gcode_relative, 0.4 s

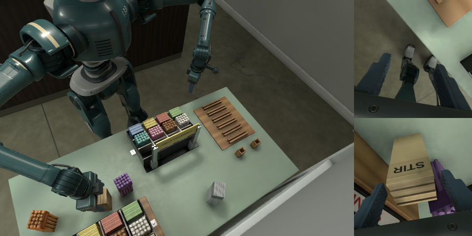R 407 -420 127, 17 18 -97, -72 69 0, 76. L 373 245 121, -1 0 -100, 21 -98 -1, 60. Base. Camera 668 -465 957, -24 49 -83, 81 58 10

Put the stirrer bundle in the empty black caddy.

T1 G91 G1 X0.1 Y0.1 Z0.0 A-0.3 B0.4 C0.0 S50.0
